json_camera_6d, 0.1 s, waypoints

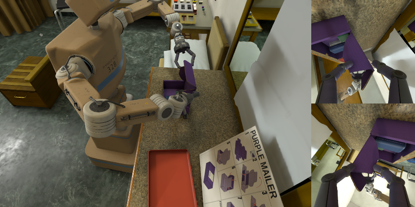R 159 -48 855, 38 -26 89, -91 10 41, 45, tips 0 -29 146, 0 33 146. L 180 -220 1007, 23 96 -18, 93 -27 -25, 48, tips 0 31 146, 0 -34 146. Base. Camera 785, 0 -66 -75
{"right": {"position": [0.159, -0.048, 0.855], "rotation": [0.192, 0.961, 0.197, -0.906, 0.096, 0.411], "gripper": 0.045, "thumb": [0.000, -0.029, 0.146], "index": [0.000, 0.033, 0.146]}, "left": {"position": [0.180, -0.220, 1.007], "rotation": [0.286, 0.109, 0.952, 0.930, -0.271, -0.248], "gripper": 0.048, "thumb": [0.000, 0.031, 0.146], "index": [0.000, -0.034, 0.146]}, "base": [0.000, 0.000, 0.000]}

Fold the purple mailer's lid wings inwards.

{"right": {"position": [0.167, -0.053, 0.856], "rotation": [0.315, 0.932, 0.177, -0.927, 0.263, 0.265], "gripper": 0.043, "thumb": [0.000, -0.029, 0.146], "index": [0.000, 0.031, 0.146]}, "left": {"position": [0.184, -0.215, 1.001], "rotation": [0.403, 0.107, 0.909, 0.913, -0.121, -0.390], "gripper": 0.044, "thumb": [0.000, 0.029, 0.146], "index": [0.000, -0.031, 0.146]}, "base": [0.000, 0.000, 0.000]}
